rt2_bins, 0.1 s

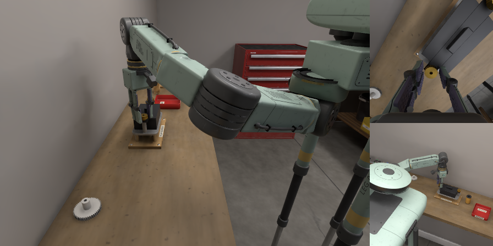R 703 -88 118, 0 0 -100, -78 -63 0, 33. Base. Camera 570 534 406, 0 -89 -46, -100 0 1

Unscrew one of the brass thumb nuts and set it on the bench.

0 128 128 128 128 128 83 184 128 128 128
